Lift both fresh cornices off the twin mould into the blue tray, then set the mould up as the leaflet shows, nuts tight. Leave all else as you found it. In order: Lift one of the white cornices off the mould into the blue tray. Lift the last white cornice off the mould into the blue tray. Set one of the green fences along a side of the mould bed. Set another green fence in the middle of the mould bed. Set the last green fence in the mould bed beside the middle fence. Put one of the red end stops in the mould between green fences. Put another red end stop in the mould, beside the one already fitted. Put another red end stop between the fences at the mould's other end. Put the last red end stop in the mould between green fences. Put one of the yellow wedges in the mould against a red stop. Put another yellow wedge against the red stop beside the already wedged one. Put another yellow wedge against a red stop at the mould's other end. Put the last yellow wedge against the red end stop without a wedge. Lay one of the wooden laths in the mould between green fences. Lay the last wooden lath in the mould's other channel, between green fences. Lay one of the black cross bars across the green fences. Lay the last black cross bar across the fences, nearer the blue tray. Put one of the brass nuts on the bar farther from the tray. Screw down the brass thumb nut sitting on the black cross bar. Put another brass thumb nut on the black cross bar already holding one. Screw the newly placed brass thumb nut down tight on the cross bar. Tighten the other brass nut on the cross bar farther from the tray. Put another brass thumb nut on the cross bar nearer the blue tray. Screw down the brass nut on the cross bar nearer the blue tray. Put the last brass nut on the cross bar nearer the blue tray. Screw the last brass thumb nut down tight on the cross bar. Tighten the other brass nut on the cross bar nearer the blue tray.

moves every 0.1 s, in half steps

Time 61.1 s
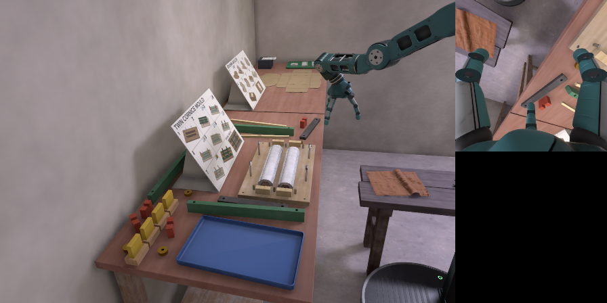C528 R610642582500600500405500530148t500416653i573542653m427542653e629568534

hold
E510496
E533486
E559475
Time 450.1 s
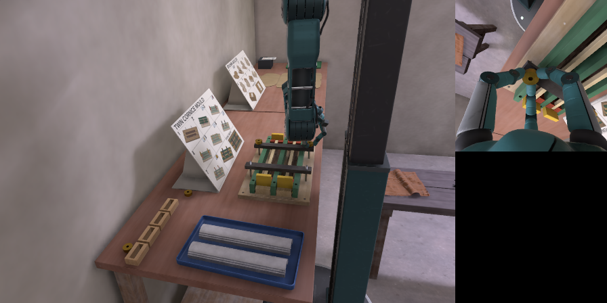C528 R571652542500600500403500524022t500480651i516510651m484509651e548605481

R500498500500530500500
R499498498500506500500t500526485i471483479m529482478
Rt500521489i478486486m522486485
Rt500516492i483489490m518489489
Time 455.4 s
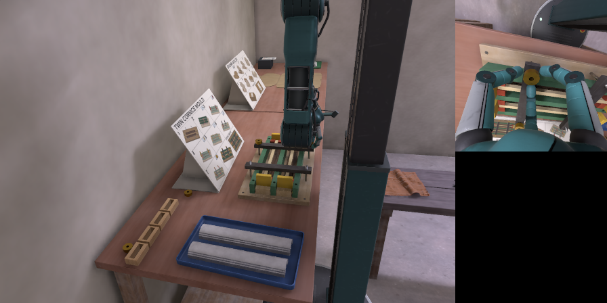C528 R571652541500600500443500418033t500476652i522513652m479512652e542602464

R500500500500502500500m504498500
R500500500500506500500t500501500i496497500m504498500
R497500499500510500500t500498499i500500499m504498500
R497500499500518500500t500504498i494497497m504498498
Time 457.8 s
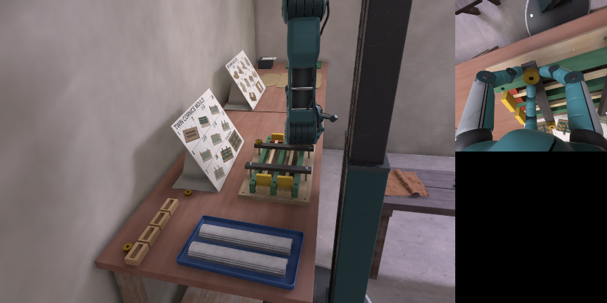C528 R571652542500600499410499457034t500475652i522513652m479512652e546604470

R501500497502398499500
R502500499502428499500
R503500501502466499500
R500500500m499500500
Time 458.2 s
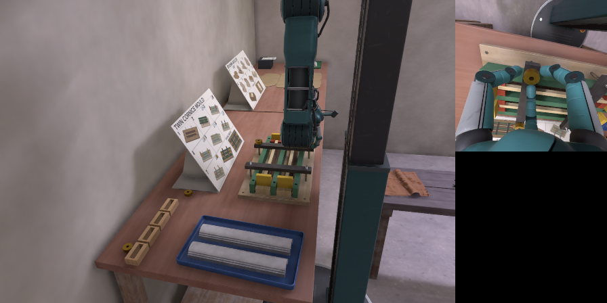C528 R571652542500600500442500418037t500473652i523513652m478513652e542602464

hold
Rt500501500i499499500m500500501
Rt500507500i494497500m505497500
R500500500500502500500t500509500i493496500m507496500
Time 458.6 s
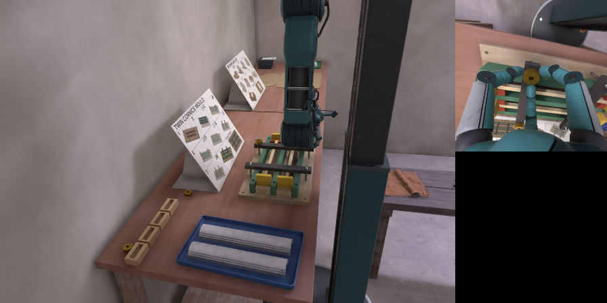C528 R571652541500600500442500418031t500476652i521512653m479512653e542602464

R500500500500504500500t500509497i488493495m512493495
R500500500500506500500t500501500i499500500m502499500
R500500500500514500500t500508497i490494496m509495496
R500498500500524500500t500519491i477487486m522487487
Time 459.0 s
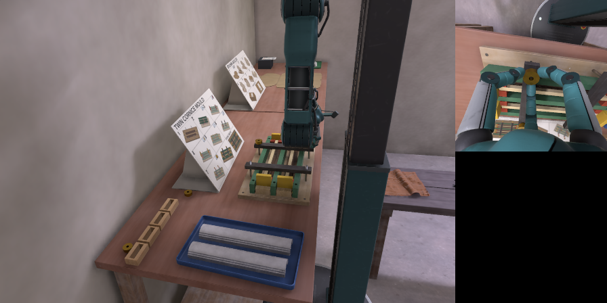C528 R571652541500600500437500423024t500480652i518510652m482510652e543602464

R500500500498550501500t500529483i465480474m533481475
R500500500498582501500t500530482i464479472m534480473
R500500500500604500500
R499498498500612500500m533481474
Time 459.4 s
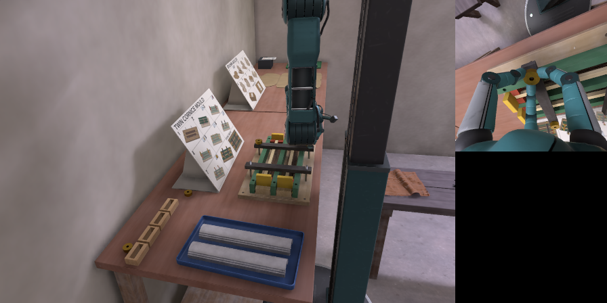C528 R571652542500600500404500471021t500482651i517510652m484509651e546604470

R499498498500614500500t500528483
R499498498500612500500
R497498499500580500500
R497498499498538501500
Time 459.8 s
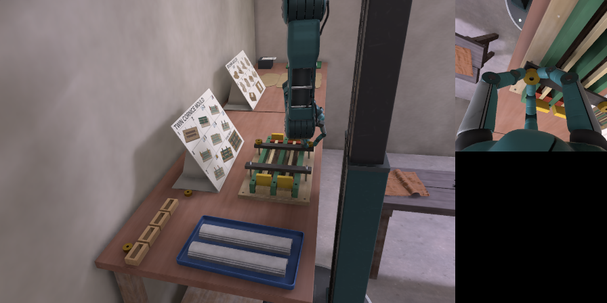C528 R571652542500600500407500536021t500481651i517510652m484509651e548605482

hold
hold
R497498499500496500500t500526485i467481475m530483477
R497498499500494500500t500512494i484490491m515491492
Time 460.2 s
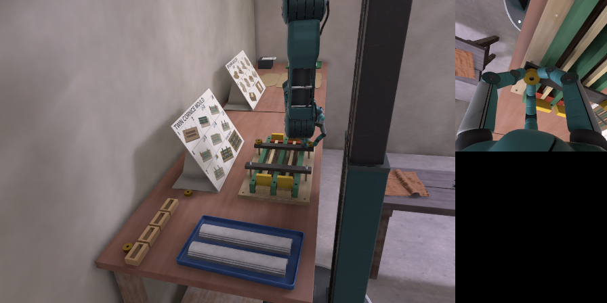C528 R571652542500600500407500537021t500481651i517510652m484509651e548605483

R497498499500488500500t500499500i500500501m500500501
R497498499501476502500t500499500i501500500m499500500
R497500499501440502500t500499500i501501500m499501500
R499500498500406500500t500499499i501501499m499501499
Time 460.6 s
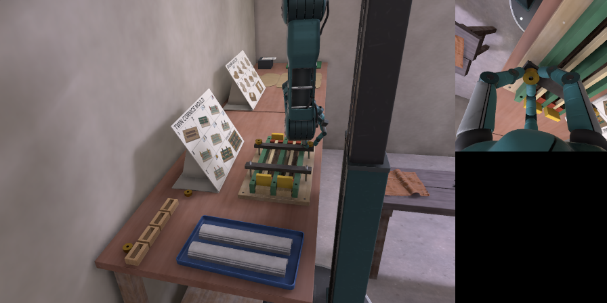C528 R571652542499600500401499517026t500478652i519511653m482510652e548605480

R499500498502386499500t500497499i503502499m497502499
R499500498502384499500t500496500i504502500m496502500
R499500498502390499500t500495500
R500500500502396499500t500497501m497502501
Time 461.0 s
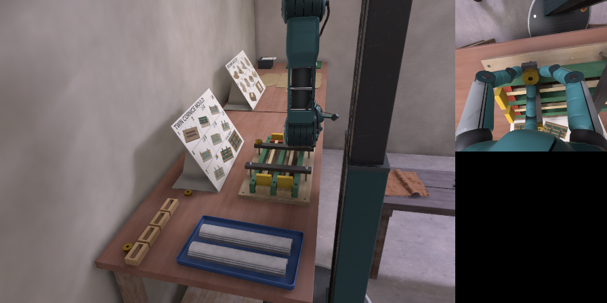C528 R570652541500600499419499441034t500474652i523513652m479512652e545603467

R501500502502428499500
R503498501502466499500t500501500
Rt500501500
hold
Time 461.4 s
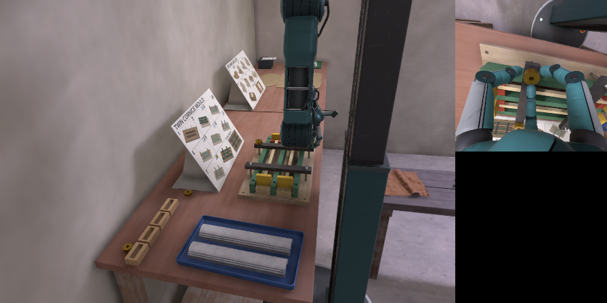C528 R571652542500600500443500418037t500473652i523513652m477513652e542602464

Ri499499500m501500500
R500500500500502500500t500506500i494497500m506497500
Rt500508500i493496500m507496500
R500500500500504500500t500509497i489493495m511493495
R500500500500506500500t500501500i499500500m502499500
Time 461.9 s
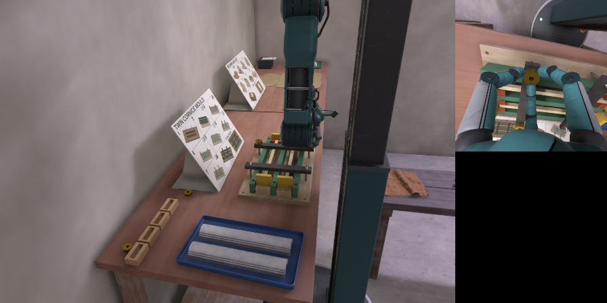C528 R571652542500600500442500419026t500479652i519511653m482510652e542602464

R500500500500514500500t500507497i490494496m509495496
R498500501500524500500t500519492i477487487m522487488
R497500499498550501500t500529484i465480474m534481475
R497500499498584501500t500529483i464479472m535480473
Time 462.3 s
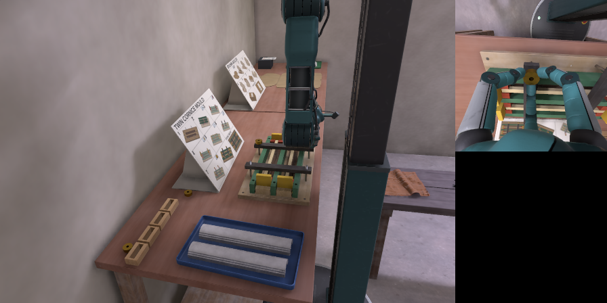C528 R571652541500600500427500431022t500480652i517510652m484509652e544603465

R498500501500606500500i465480472
R498500501500612500500t500528483i466480473
R498500501500612500500m535480472
R496500501500612500500
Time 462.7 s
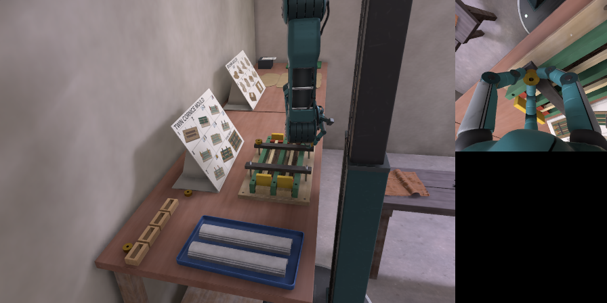C528 R571652541500600500400500491022t500481651i517510652m483510652e547604476

R498498501498582501500
R498498501498540501500
hold
hold
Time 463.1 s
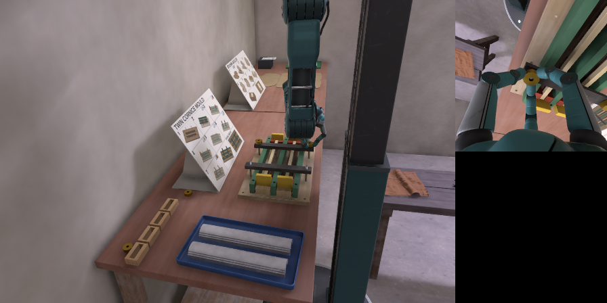C528 R571652541500600500407500537022t500481651i517510652m483510652e548605483

R498498501500498500500t500525485i468482476m532481476
R499500503500494500500t500512495i484491492m516491492
R498500501500488500500t500499500i500500501m501500500
R498498501500476500500t500499500i501500500m499500500
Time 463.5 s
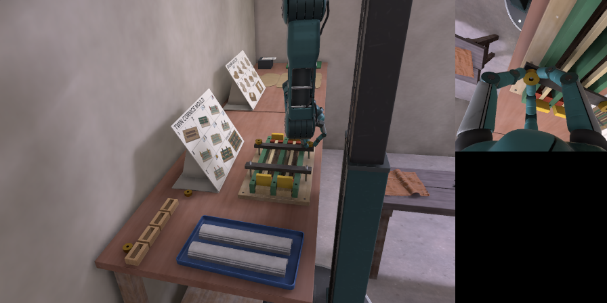C528 R571652541500600500406500535023t500480652i517510652m483510652e548605482

R498500501500442500500t500499500i501501500m499501500
R498502501500408500500t500499499i501501499m499501499
R497500499500388500500t500498499i503501499m497502499
R499500498500384500500t500495500i504502500m495503500
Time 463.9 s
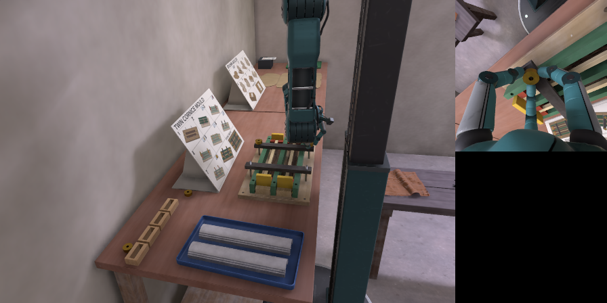C528 R571652542500600499403500477028t500477652i520511652m481511652e547604473

R500500500500390500500t500495501i504502500m496502501
R502500499502396499500
R502500499502428499500t500499500
R503498501502466499500
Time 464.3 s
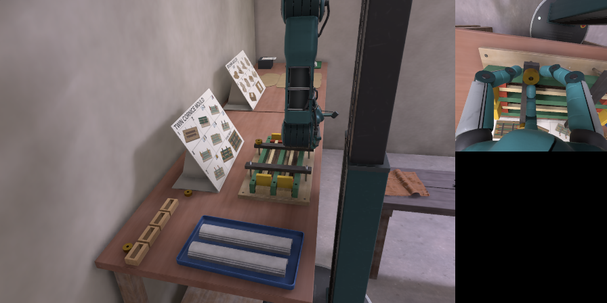C528 R571652541500600500440500420037t500472652i523513652m477513653e543602464

Rt500501500
R500500500
Ri499500500m501499500
R499500498500502500500t500506500i494497500m505497500
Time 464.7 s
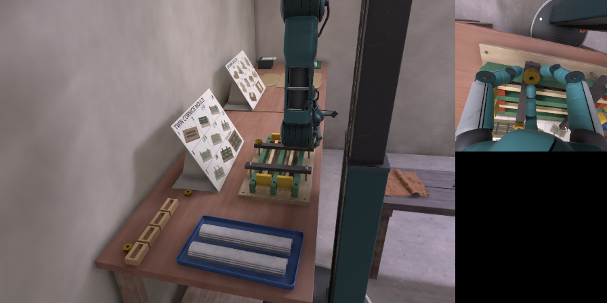C528 R571652542500600500443500418036t500473652i523513652m477513653e542602464

Rt500510500i491495500
R500500500500504500500t500505500i494497500m505497500
R500500500500506500500t500502500i498499500m505497500
R500500500500514500500t500504498i496497498m504498498
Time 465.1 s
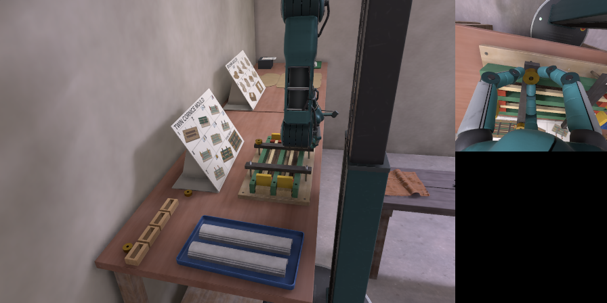C528 R571652541500600500441500420026t500479653i519511653m482511653e543602464

R500502500500524500500t500516493i481489490m517490490
R500502500500550500500t500524488i471483481m527485482
R500500500500582500500t500523488i473484482
R500500500500604500500m525486484
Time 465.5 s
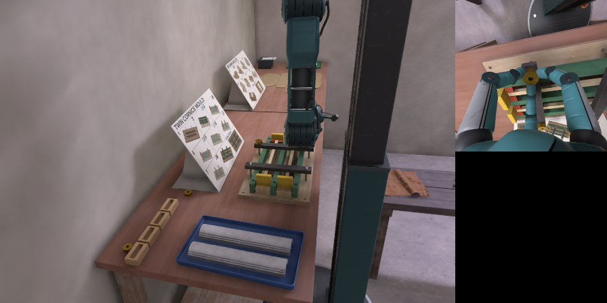C528 R571652541500600500412500453022t500480652i517510652m484509652e545603467

R501500502500612500500t500525486i472483480m527484481
R500500500500614500500t500528484i469482477m530482478
R500498500500612500500t500530482i466480473m533481474
R500498500498580501500t500530481i466480472
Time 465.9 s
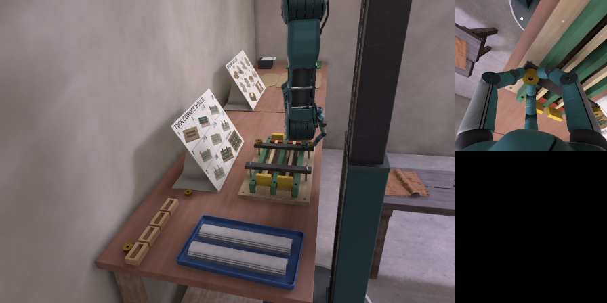C528 R571652542501600501404500529022t500480652i516509652m484509652e548605480

R500498500498538501500i466480473
Rt500527484i470481477m529483478
Rt500522488i475484483m524486484
Ri475484483
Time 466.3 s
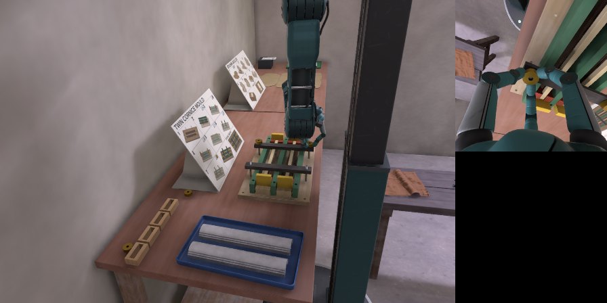C528 R571652542500600500407500537022t500480652i517510652m484509652e548605483

Ri475484483
Ri475484483m524485484
Ri475484483m524485484
R499496498i475484483m524485484
Ri475484483m523485484
Ri475484483m524485484
Rt500524487i475483482m524484483
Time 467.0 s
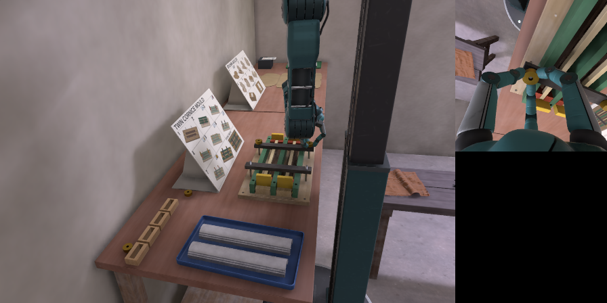C528 R571652542500600500407500537022t500480652i517510652m484509652e548605483

Rt500515493i483489490m516490491
R499498498500498500500t500504498i496497498m504497498
R499498498500494500500t500499500i501500500m499500500
R499498498500488500500t500499500i501501500m499501500
R499498498500470500500t500498500i501501500m499501500
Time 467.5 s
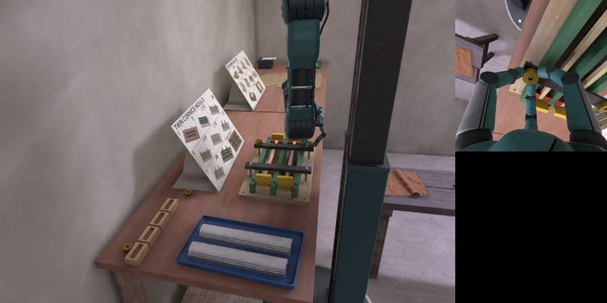C528 R571652541500600500405500531027t500478653i519511653m482511652e548605482

R500500500501434502500t500498500i502501500m499501500
R500500500501402502500t500495500i504503500m496502500
R500500500500388500500i505503500
R499500498502386499500i503502500m496502500
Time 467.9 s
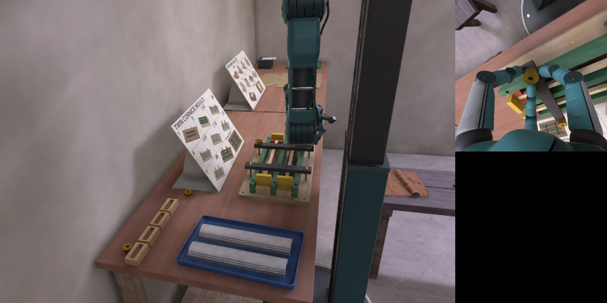C528 R570652541499600499404499473034t500473653i522513653m479512652e547604472

R499500498502390499500
R500500500502400499500t500501500
R503498501502436499500t500501500
R502500499502474499500
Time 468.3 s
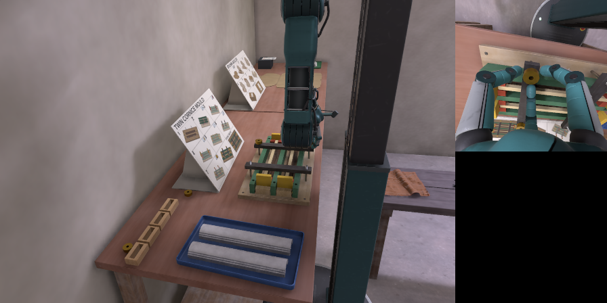C528 R571652541500600500440500420037t500473653i523513653m477513652e543602464

R500500500
hold
R500500500500500500500
hold
Rt500505500i495497500m504497500
R500500500500502500500i491495500m509495500
